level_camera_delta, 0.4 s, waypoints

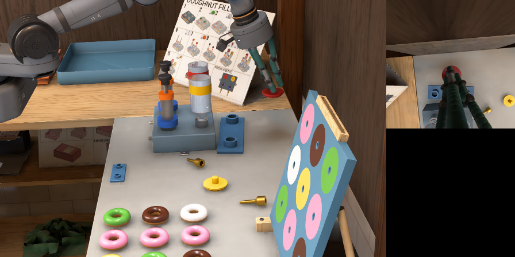R 191 613 1635, 36 93 6, 61 -18 -77, 18. Camera 764, -2 41 91, 100 4 0

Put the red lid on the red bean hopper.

R385418548500500501482
